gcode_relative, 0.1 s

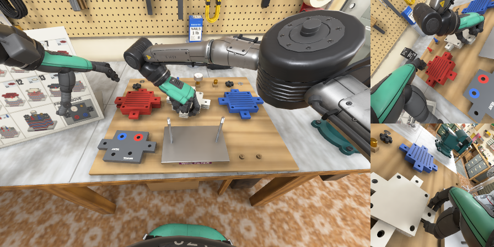R 478 29 46, 0 -3 -100, -16 -99 3, 27, tips 15 26 124, 24 68 125, 7 69 125, -10 43 56, -22 42 51. L 414 272 146, 0 1 -100, -90 43 1, 96, tips 15 36 106, 21 -129 107, 4 -130 108, -13 -131 104, -30 -123 86. Base. Head 3 44. Camera 117 4 389, 66 4 -75, 5 -100 0

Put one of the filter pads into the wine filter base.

T1 G91 G1 X0.1 Y0.0 Z3.8 A0.0 B0.0 C0.0 S12.9
